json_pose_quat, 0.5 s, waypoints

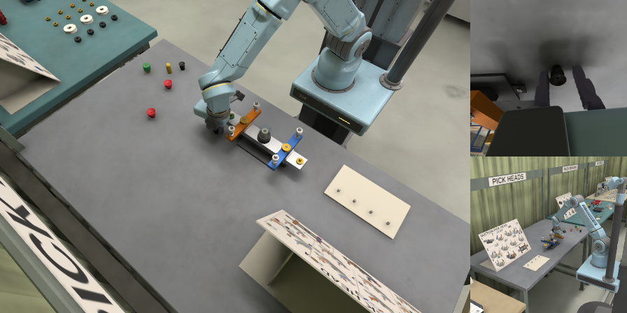R 560 -144 20, 0 0 -100, 17 -99 0, 35. Base. Camera 951 228 775, -40 -31 -86, -63 78 1
{"arm": {"position": [0.560, -0.144, 0.020], "rotation": [0.001, 0.996, 0.085, -0.002], "gripper": 0.035}, "base": [0.000, 0.000, 0.000]}

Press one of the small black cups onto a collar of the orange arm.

{"arm": {"gripper": 0.018}}
